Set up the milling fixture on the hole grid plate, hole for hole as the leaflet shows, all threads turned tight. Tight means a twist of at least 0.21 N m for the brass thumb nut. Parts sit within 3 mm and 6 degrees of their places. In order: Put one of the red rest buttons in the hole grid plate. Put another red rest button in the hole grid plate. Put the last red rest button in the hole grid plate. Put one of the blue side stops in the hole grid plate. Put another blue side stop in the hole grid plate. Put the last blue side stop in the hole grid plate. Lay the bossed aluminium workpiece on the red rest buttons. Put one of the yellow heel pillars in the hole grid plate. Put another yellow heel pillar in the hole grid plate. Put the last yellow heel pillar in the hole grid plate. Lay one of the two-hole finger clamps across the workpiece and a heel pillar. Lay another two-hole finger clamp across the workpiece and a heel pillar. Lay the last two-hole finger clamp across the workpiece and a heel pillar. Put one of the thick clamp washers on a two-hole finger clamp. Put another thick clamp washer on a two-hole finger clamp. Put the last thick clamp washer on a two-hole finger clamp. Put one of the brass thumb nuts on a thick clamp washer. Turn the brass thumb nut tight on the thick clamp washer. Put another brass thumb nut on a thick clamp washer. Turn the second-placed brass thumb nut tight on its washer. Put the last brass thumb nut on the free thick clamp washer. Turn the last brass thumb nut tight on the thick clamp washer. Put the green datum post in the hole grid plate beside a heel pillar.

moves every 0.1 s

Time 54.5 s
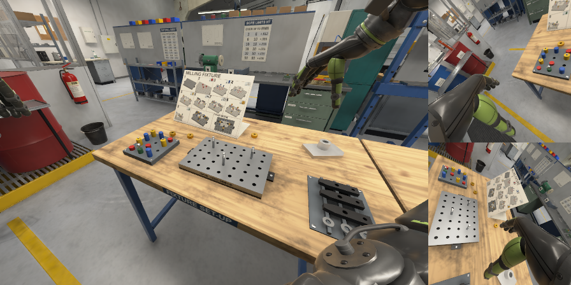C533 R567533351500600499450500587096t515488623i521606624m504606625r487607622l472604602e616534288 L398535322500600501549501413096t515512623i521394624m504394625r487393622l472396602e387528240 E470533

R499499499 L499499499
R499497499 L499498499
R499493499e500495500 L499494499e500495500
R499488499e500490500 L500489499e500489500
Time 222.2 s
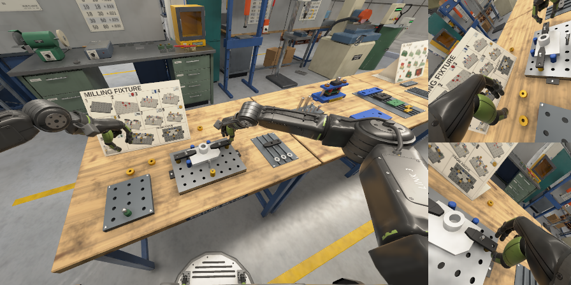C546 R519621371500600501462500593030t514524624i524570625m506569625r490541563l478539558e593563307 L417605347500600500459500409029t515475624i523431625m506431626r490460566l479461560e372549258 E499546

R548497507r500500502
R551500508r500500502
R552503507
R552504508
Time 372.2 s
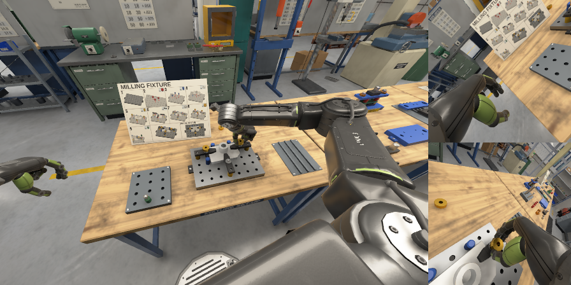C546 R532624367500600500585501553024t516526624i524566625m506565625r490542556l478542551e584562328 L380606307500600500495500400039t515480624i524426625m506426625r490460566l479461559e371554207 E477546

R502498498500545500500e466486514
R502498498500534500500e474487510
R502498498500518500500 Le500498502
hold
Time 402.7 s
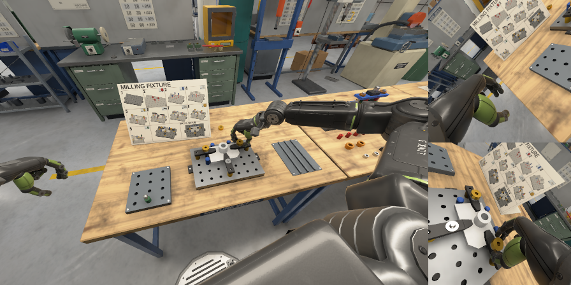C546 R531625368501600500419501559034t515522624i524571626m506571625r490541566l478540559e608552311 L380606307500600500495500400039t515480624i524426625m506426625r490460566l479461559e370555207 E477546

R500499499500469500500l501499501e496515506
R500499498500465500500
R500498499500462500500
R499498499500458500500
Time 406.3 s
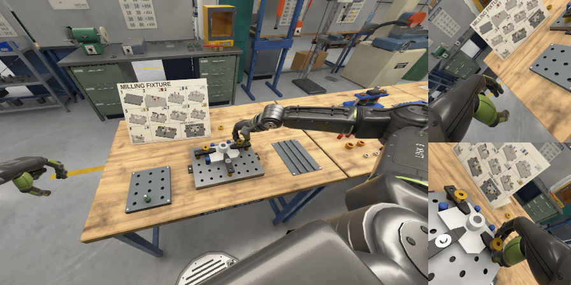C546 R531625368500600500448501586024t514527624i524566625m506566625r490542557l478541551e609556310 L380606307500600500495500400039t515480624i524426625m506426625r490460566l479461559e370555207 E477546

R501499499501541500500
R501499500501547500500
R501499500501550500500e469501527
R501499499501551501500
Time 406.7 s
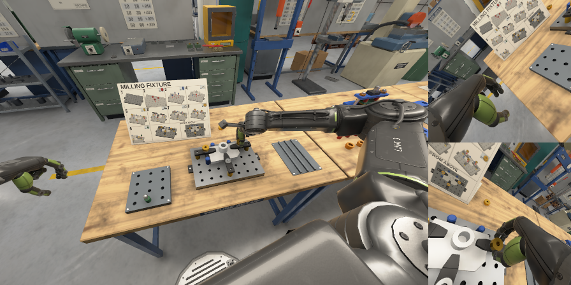C546 R532625368500600500513500599024t512527624i525566625m506565625r490543556l478541551e600557319 L380606307500600500495500400039t515480624i524426625m506426625r490460566l479461559e370555207 E477546

R501499499500550501500t508513497e460501527
R499499500500547500500t509513497i498492498m500496499
R498499500500536500500t511513497i498491498
R497498501500524500500t513513497m499500500
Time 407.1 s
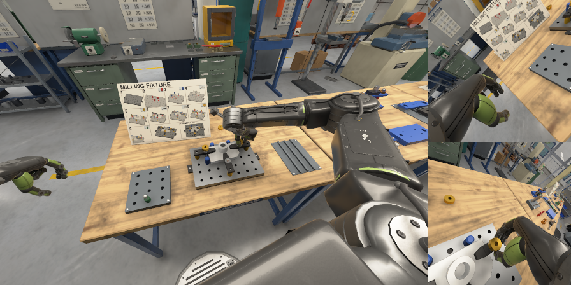C546 R532625368500600500572499569019t508529623i524565625m506561624r490543556l478541551e585558328 L380606308500600500495500400039t515480624i524426625m506426625r490460566l479461559e370555208 E477546

R497498501500518500500
R497499502500517501500m500499499
R497498503501516501500e485500506
R497498504501516501500
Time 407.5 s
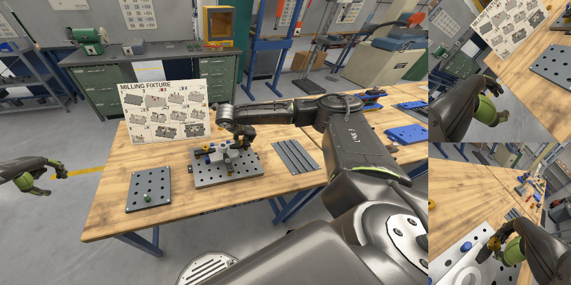C546 R532625367501600500587499549017t508531623i524565625m506560623r490543556l478541551e579560331 L380606308500600500495500400039t515480624i524426625m506426625r490460566l479461559e370555208 E477546

R496498504501515501500
R497498504501514501500
R498498504500513501500i498491497e489496504
R499498504500512502500e489492504
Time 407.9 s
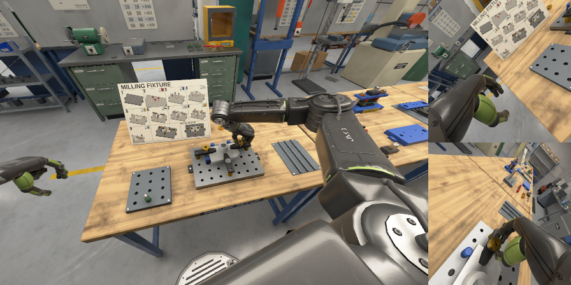C546 R532625367502600500596499529019t509529623i524566626m506561623r490543556l478541551e575560332 L380606308500600500495500400039t515480624i524426625m506426625r490460566l479461559e370555208 E477546

R499499504501512502500e490492504
R499498504501512501500e490494503
R499498503501508501500
R501500500500496500500
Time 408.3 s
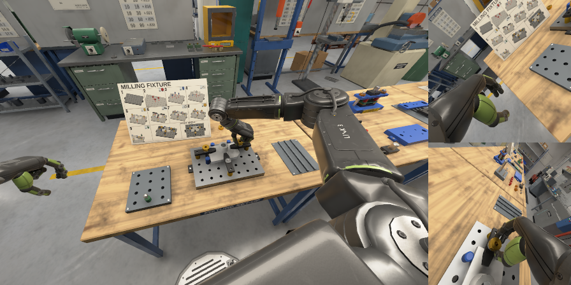C546 R532625367501600500599499514019t508529623i523566625m506561623r490543556l478541551e572558333 L380606308500600500495500400039t515480624i524426625m506426625r490460566l479461559e370555208 E477546

hold
R501500501500498501500
hold
hold
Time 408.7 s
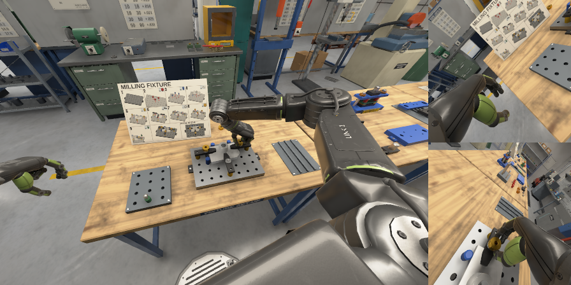C546 R532625367502600500598498520019t510529623i523566625m506561623r490543556l478541551e574557333 L380606308500600500495500400039t515480624i524426625m506426625r490460566l479461559e370555208 E477546

hold
R501499504500497502500t511510498m500498500
R500499506500493502500t505504499i499496499m500499500
R500499506501483502500t500499500i500501500m500501500
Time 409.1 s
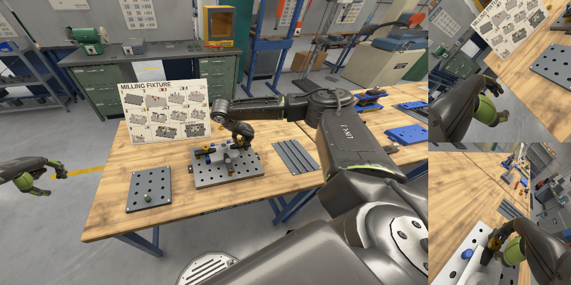C546 R532625367501600499596499529020t509528623i523566625m506560623r490543556l478541551e574557333 L380606308500600500495500400039t515480624i524426625m506426625r490460566l479461559e370555208 E477546

R500499506501473502500t500498500i500503500m500503500
R500499505500465501500t501497500i500505500m500505500
R500500502500461500500t502497500i500505500m500504500
R501499500500459500500i500502500
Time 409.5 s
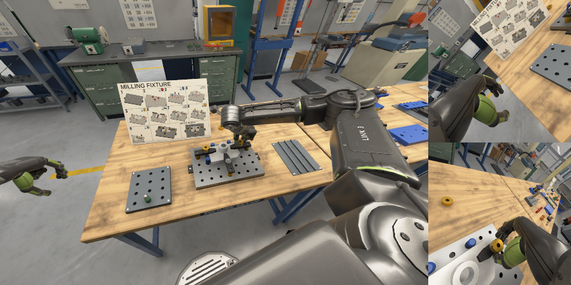C546 R532625368500600500568500574031t509523624i523571625m506566624r490543556l478541551e584556328 L380606307500600500495500400039t515480624i524426625m506426625r490460566l479461559e370555207 E477546

R502499499500459501500e533495482
R502499498501460501500t501501500
R501499499501463500500
R501499499500477500500m500501500r500500501
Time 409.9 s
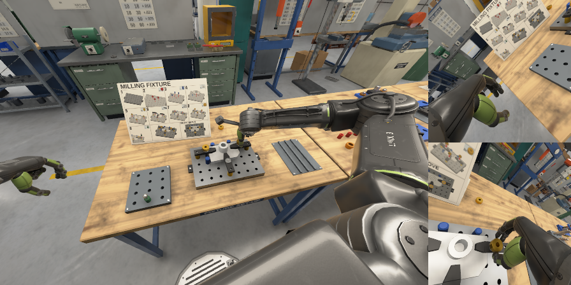C546 R532625368500600500518500598031t510523624i523571625m506567624r490543556l478541551e597554321 L380605307500600500495500400039t515480624i524426625m506426625r490460566l479461559e370555207 E477546

R501499499500492501500t501500500m500502500r500498502l500499502
R500499500t502500500r500499504l500499504
R500499500500500500500i501500500m500502501r500499504l500499503
Rt502500500l500500502
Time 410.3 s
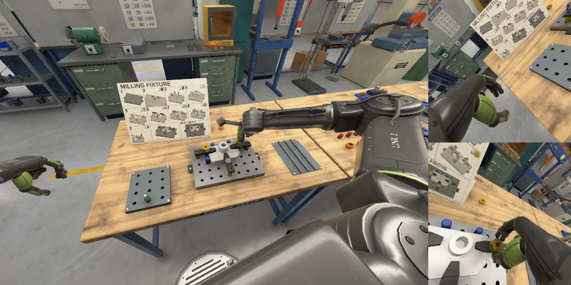C546 R532625368499600500514500599033t512522624i524571625m506569624r490541561l478540555e599554319 L380605307500600500495500400039t515480624i524426625m506426625r490460566l479461559e370555207 E477546

Rr500500502l500500502
Rt502500500
R501499499t503504501i500495500m500496501r500499505l501499505
hold
Rt501499500i500495500m500496500l501499503
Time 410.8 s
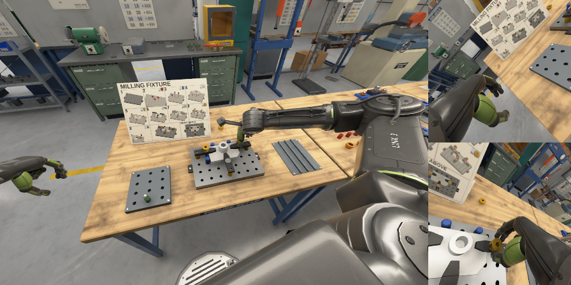C546 R532624368499600500514500599028t514524625i524567625m506566626r490540565l479539560e599554319 L380605307500600500495500400039t515480624i524426625m506426625r490460566l479461559e370555207 E477546

Ri500495500m500495500
Ri500499500m500495500
Rm500495500
Rt501508499i499495499m500497499
Rt502521496i498489497m500492496r500500498l500500498
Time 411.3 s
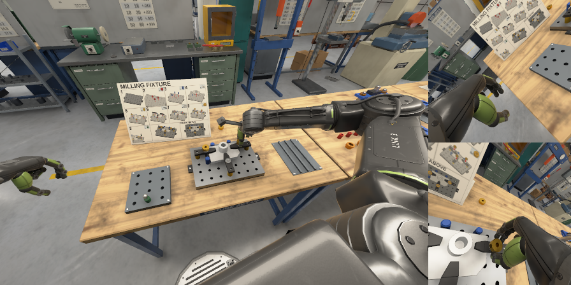C546 R532624368499600500515500599027t515522624i524565626m506562626r490540566l479539560e599554319 L380605307500600500495500400039t515480624i524426625m506426625r490460566l479461559e370555207 E477546

Rt503531491i498484495m500486493r500500497l501500497
Rt503527492i498485495m500487494
R500499499500501500500t502524492i498486495m499488494r500500497l501501497
R500499499500504500500r500500497
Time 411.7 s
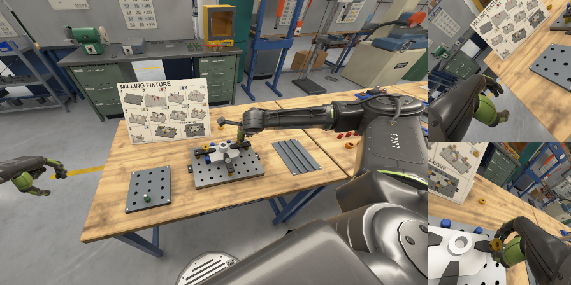C546 R532625368499600500515500599023t515525624i524564625m507562625r490540563l479539557e599554319 L380605307500600500495500400039t515480624i524426625m506426625r490460566l479461559e370555207 E477546

R500499498500507500500l500500498
R500499498500509500500t503524493r500500497l500500498
R500499498500509500500
R501498498500509500500t506527491i498485495m500486494r500501497l500501498
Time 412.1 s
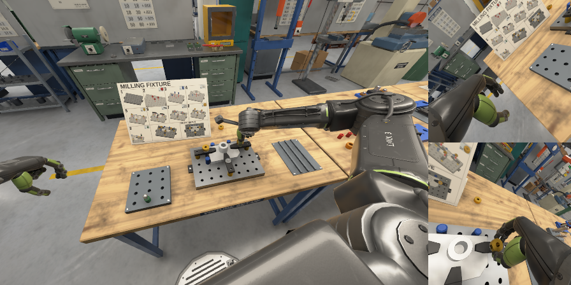C546 R532625368499600500527500596023t512525624i524564625m506563625r490540559l479540554e597555321 L380605307500600500495500400039t515480624i524426625m506426625r490460566l479461559e370555207 E477546

R501498498500510500500t507530489i497484494m500484492l500501498e491497506
R500499499500510500500t508533487i497482493m499483491
R500498499500509500500r500501499l500501498
R500498499500509500500m499483492
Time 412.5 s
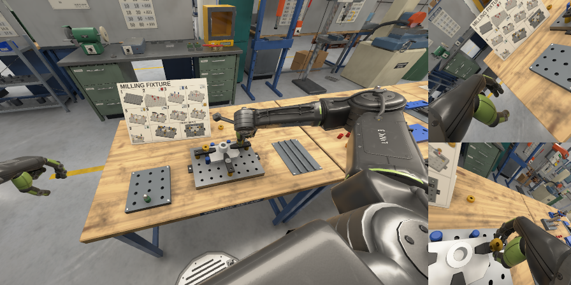C546 R532625368500600500540500592021t511527623i525563625m505561624r490541557l478541552e593554323 L380605307500600500495500400039t515480624i524426625m506426625r490460566l479461559e370555207 E477546

R500498499500509500500t510532487i496482493m500485493r499501499
R500498499500509500500
R500498499500510500500
R500498499500510500500t513532488i495481493r500502499
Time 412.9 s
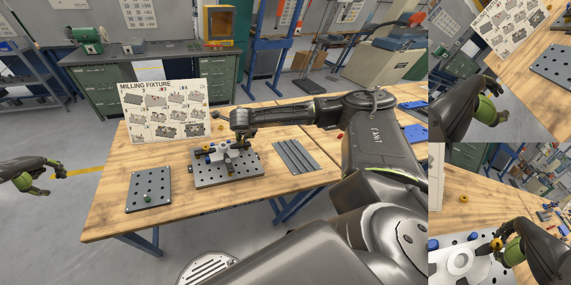C546 R532625368500600500552500585020t509527623i526563625m505561624r490542556l478542551e590555325 L380605307500600500495500400039t515480624i524426625m506426625r490460566l479461559e370555207 E477546

R500498499500509500500
R500498499500507500500t515532487
R500498499500505500500
R500498499500504501500
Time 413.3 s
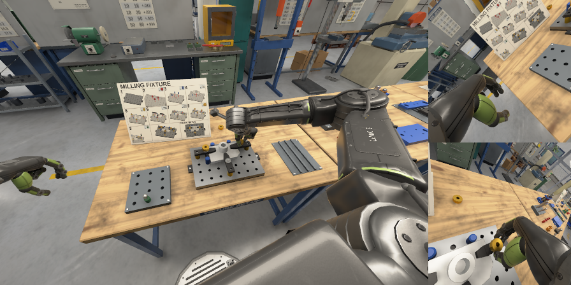C546 R532625368500600500561500579020t509527623i524563625m505561624r490543556l478542551e588555326 L380605307500600500495500400039t515480624i524426625m506426625r490460566l479461559e370555207 E477546

R500498499500503500500t516533487
R500498500500503500500
R500498500500504500500
R500498499500504500500t517533486i496480492
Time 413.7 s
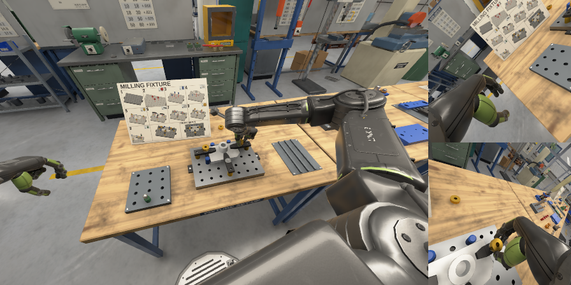C546 R532625368500600500564500577020t509527623i524563625m505561624r490543556l478542551e587555327 L380605307500600500495500400039t515480624i524426625m506426625r490460566l479461559e370555207 E477546

R500498500500504500500
R500498500500504500500
R500498500500504500500
R500498500500504501500t518534486
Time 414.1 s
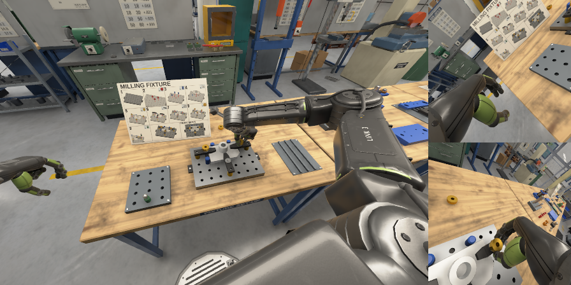C546 R532625368500600500567500574021t510527623i523564625m505561624r490543556l478542551e586555328 L380605307500600500495500400039t515480624i524426625m506426625r490460566l479461559e370555207 E477546

R500498500500504501500e495497502
R500498500500504500500
R500498500500504500500
R499498500500504500500
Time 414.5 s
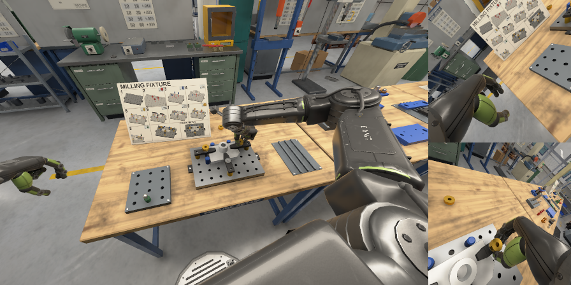C546 R532625368500600500570500571021t511526623i523564625m505560624r490543556l478542551e585555328 L380605307500600500495500400039t515480624i524426625m506426625r490460566l479461559e370555207 E477546

R499498500500504500500t518534485m500487494
R501499499500499500500
hold
hold
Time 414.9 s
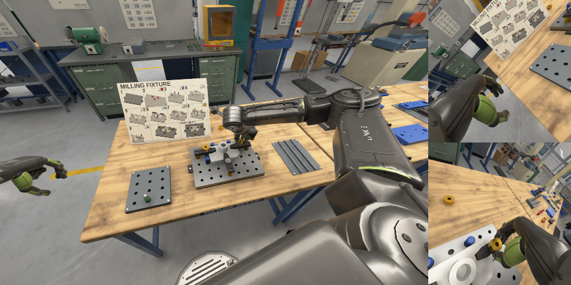C546 R532625368500600500570500571021t512526624i523564625m505560624r490543556l478542551e585555328 L380605307500600500495500400039t515480624i524426625m506426625r490460566l479461559e370555207 E477546

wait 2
Rt513524492i498484495m501492497
Rt504507499i499495499m500498499
Rt500499500i500501500m500501500
Rt500497500i499503500m499503500
Rt501496500i499506500m499506500
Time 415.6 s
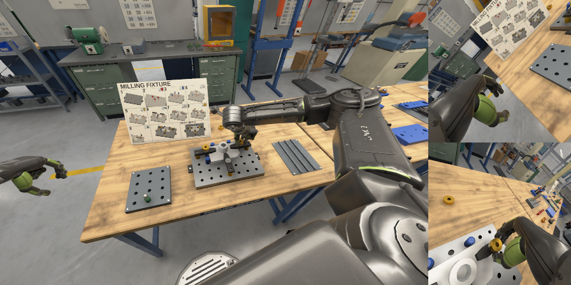C546 R532625368500600500570500571026t511523624i523567626m505562625r490543556l478542551e585555328 L380605307500600500495500400039t515480624i524426625m506426625r490460566l479461559e370555207 E477546

Rt503493500i500510499m500513500r500499502l500499501
Rt504494500i500507499m501511500r500498506l500498505
Rt503498501i501503500m502507501r500498504l500499504
R501497499r500498506l501499506
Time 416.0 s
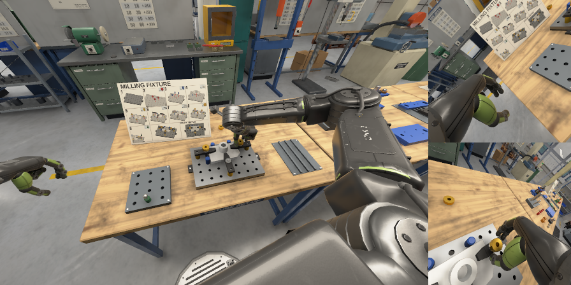C546 R532625368500600500571500571041t515518624i524574625m506574625r490541560l478540555e585555328 L380605307500600500495500400039t515480624i524426625m506426625r490460566l479461559e370555207 E477546

R501489499t500502500r500499505
R500482500l501499504
R498482505500496500500t500501500l500500502
R495487514500491500500r500500501
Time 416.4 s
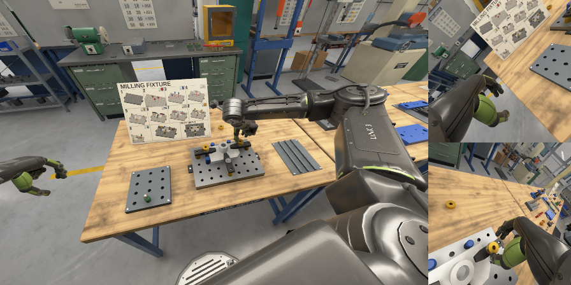C546 R531618370500600500567500574039t515520624i524574625m506574625r490540565l479539559e586553328 L380605307500600500495500400039t515480624i524426625m506426625r490460566l479461559e370555207 E477546

R490493526500487500500r500500501
R486499536500485500500e487499506
R483505542501485500500e481499508
R482509545501486500500
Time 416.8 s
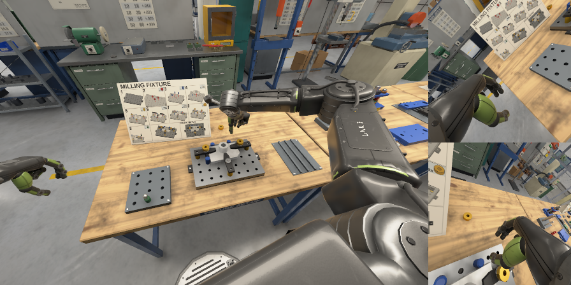C546 R524619386500600500550500587039t515520625i524574625m506574625r490540566l478539559e580551330 L380605307500600500495500400039t515480624i524426625m506426625r490460566l479461559e370555207 E477546

R482510546501486500500
R482512545501485501500
R483515543501485501500
R484517540501485500500e469514507
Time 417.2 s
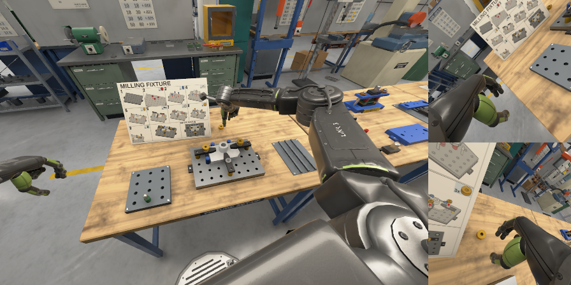C546 R516625406500600499529501596039t515520625i524574625m506574625r490540566l478539559e569556334 L380605307500600500495500400039t515480624i524426625m506426625r490460566l479461559e370555207 E477546

R487519533501486500500e471514505
R491519524501488500500
R495517512501492501500
R499515503501496501500
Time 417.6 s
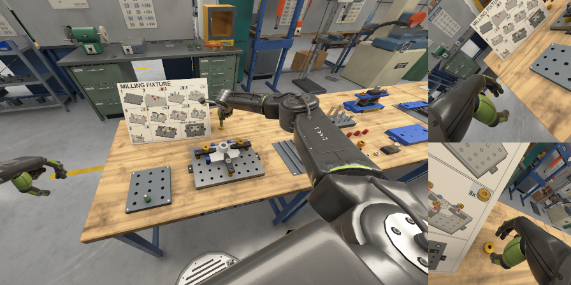C546 R513633415500600499514501599039t515520625i524574625m506574625r490540566l478539559e560562335 L380605307500600500495500400039t515480624i524426625m506426625r490460566l479461559e371555207 E477546

R501510500
R501506499
hold
R501501499
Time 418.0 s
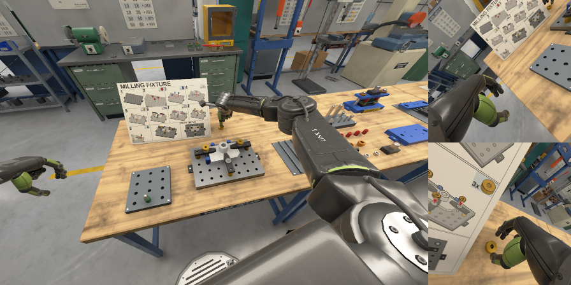C546 R512636415500600500514500599039t515520625i524574625m506574625r490540566l478539559e559564335 L380605307500600500495500400039t515480624i524426625m506426625r490460566l479461559e370555207 E477546

hold
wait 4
R502499499
hold
hold
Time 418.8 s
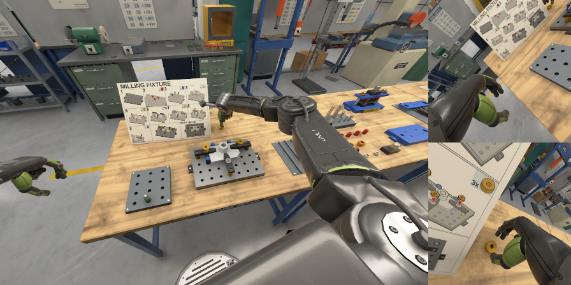C546 R513636415500600500514500599039t515520625i524574625m506574625r490540566l478539559e559565335 L380605307500600500495500400039t515480624i524426625m506426625r490460566l479461559e371555207 E477546

hold
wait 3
R500504498
R498510497500499500500
R499511498
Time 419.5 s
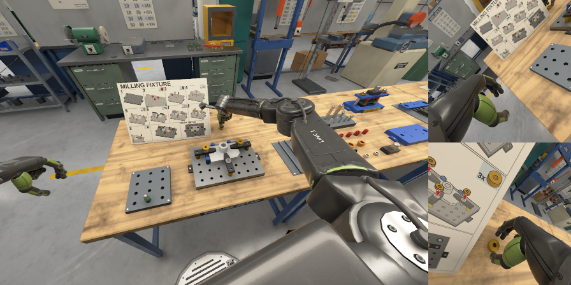C546 R512639414500600500513500599039t515520625i524574625m506574625r490540566l478539559e558566335 L380605307500600500495500400039t515480624i524426625m506426625r490460566l479461559e370555207 E477546

R500508499
R501506499
R501504499
hold
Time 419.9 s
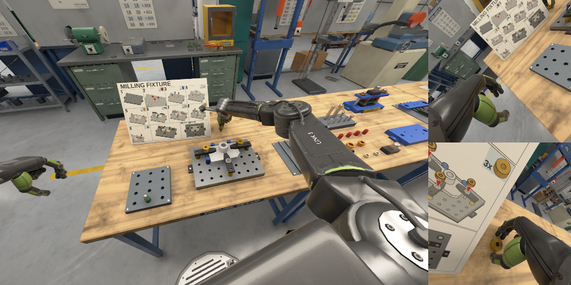C546 R512642414500600500513500599039t515520625i524574625m506574625r490540566l478539559e558568335 L380605307500600500495500400039t515480624i524426625m506426625r490460566l479461559e371555207 E477546

R501500499
hold
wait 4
Rt500505500i500495500m500495500
hold
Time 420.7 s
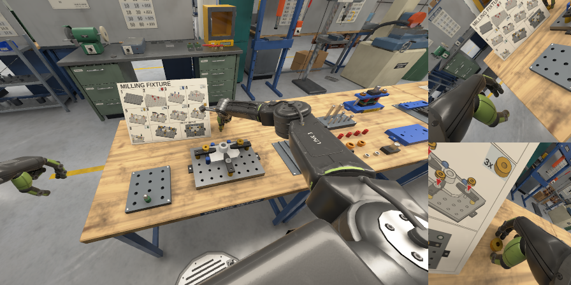C546 R512642415500600500513500599037t515521625i524573626m506573626r490540566l478539559e557568335 L380605307500600500495500400039t515480624i524426625m506426625r490460566l479461559e371555207 E477546

Rt500505500i500494500m500495500
Rt500505500i500494500m500494500
Rt500505500i500494500m500495500
Rt500499500i500499500m500494500
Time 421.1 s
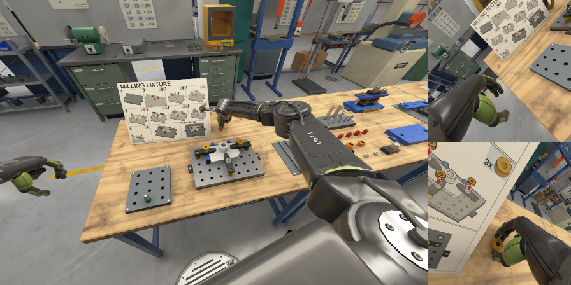C546 R512642415500600500513500599027t515525625i524567626m506566626r490540566l478539559e557568335 L380605307500600500495500400039t515480624i524426625m506426625r490460566l479461559e371555207 E477546

Rt500503499i499497499m500499499
Rt501509498i499495499m500497499r500500499l501500499
Rt501515496i499493498m500496497r500500497l501500497
Rt501517496i499492498m500494498
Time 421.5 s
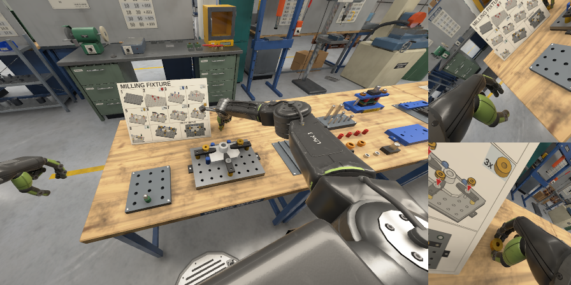C546 R512642414500600500513500599025t515525624i524566626m506565625r490540565l479539558e557568335 L380605307500600500495500400039t515480624i524426625m506426625r490460566l479461559e371555207 E477546

R501496499r500500497
R501490499500499500500i498491498r500500497l500500498
R502481497501493500500t502515496l501500498
R503471493501484500500m500493497r500500497l501501498e522482500
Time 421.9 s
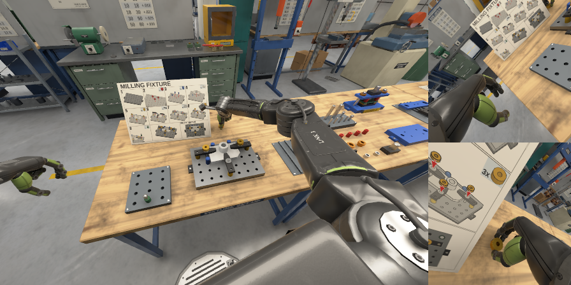C546 R512638414500600500509500600024t515526624i524566626m506565625r490540561l479539555e560566334 L380605307500600500495500400039t515480624i524426625m506426625r490460566l479461559e371555207 E477546

R505466485500476500500r500500497l500501498
R506467476499468500500
R508473469499464500500r500501497l500500498
R509478465500463500500
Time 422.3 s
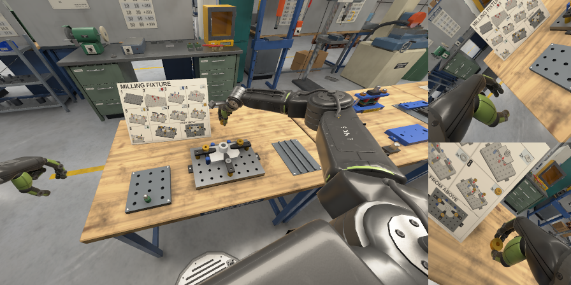C546 R514625405500600500464500593024t515526624i524566626m506565625r490540558l479540553e578558331 L380605307500600500495500400039t515480624i524426625m506426625r490460566l479461559e370555207 E477546

R509483461500463500500i499491497l500501498
R510487457499463500500
R510490456499463500500r499501499e529499484
R510492456499463500500
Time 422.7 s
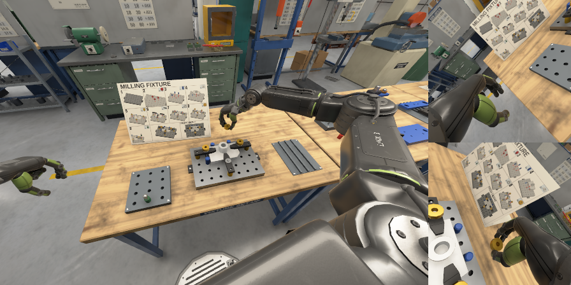C546 R518619387501600501420500561024t515526624i524566625m506565625r490541557l478541551e593557323 L380605307500600500495500400039t515480624i524426625m506426625r490460566l479461559e370555207 E477546

R509493458499462500500
R509495460499462500500m499494498r500502499
R509495459499463500500
R510495456499463500500
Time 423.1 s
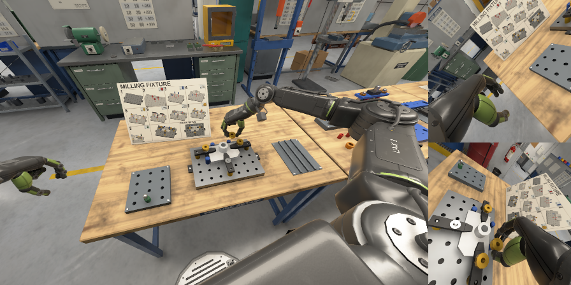C546 R522617370500600501400500509024t515526624i524566625m506565625r490543556l478541551e600559318 L380605307500600500495500400039t515480624i524426625m506426625r490460566l479461559e370555207 E477546

R509494454499463500500
R509493454499463499500e504497497
R508493456499463499500
R506492462498463499500
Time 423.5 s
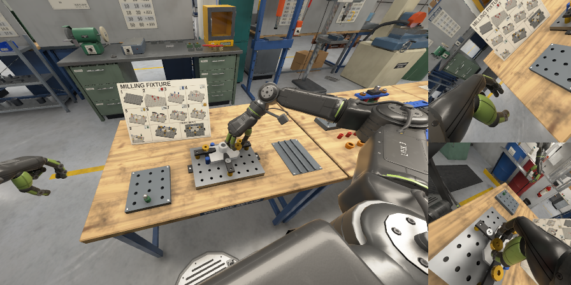C546 R526614350500600502411501454024t515526624i524566625m506565625r490543556l478541551e603559316 L380605307500600500495500400039t515480624i524426625m506426625r490460566l479461559e370555207 E477546

R503492468498463499500
R501492473499463499500
R499492479499463499500e481496515
R496491485499463499500
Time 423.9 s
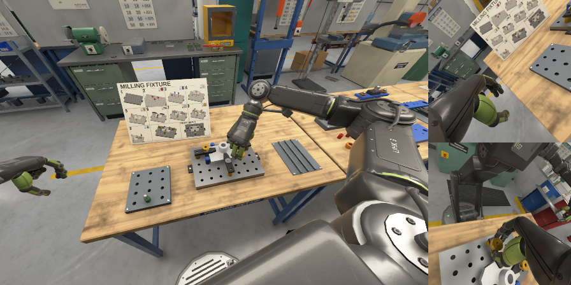C546 R527611339500600501449501414024t515526624i524566625m506565625r490543556l478541551e597558320 L380605307500600500495500400039t515480624i524426625m506426625r490460566l479461559e370555207 E477546

R492489494499463499500
R487489503499463499500
R484493509499465499500
R482500512500468499500e456493518 Le500500500
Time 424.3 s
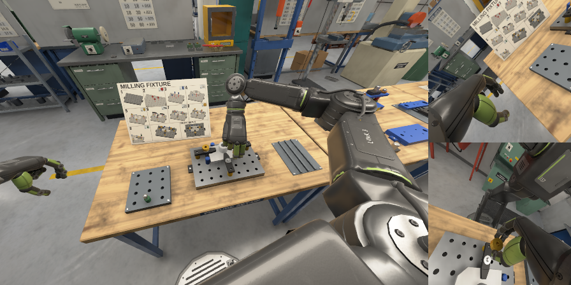C546 R521607339500600500502500400024t515526624i524566625m506565625r490543556l478541551e582558329 L380605307500600500495500400039t515480624i524426625m506426625r490460566l479461559e370555207 E477546

R485512511500472500500e462487513
R491524508500477500500e470493509
R496528504501485500500e481502505
R499522501501493500500
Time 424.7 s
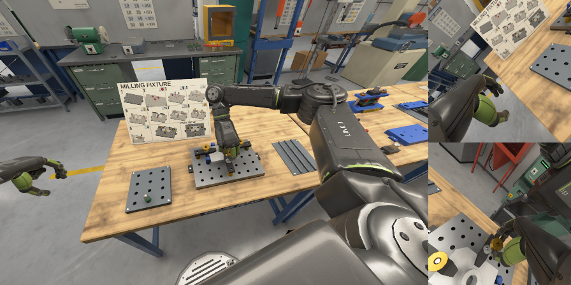C546 R517616343500600500536500407024t515526624i524566625m506565625r490543556l478541551e569555334 L380605307500600500495500400039t515480624i524426625m506426625r490460566l479461559e371555207 E477546

R501514500500497500500
R502509499500499500500
R502505499
R501501499
